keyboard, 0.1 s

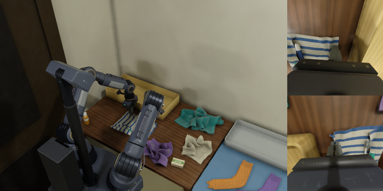R -16 1363 1411, 0 100 1, -57 0 -82, 5. L -154 1360 1519, 0 100 -1, 57 1 82, 0. Base. Camera 1376, -3 63 78, 100 5 0

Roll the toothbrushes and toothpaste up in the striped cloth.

R> x2 L> a1 s2 z25
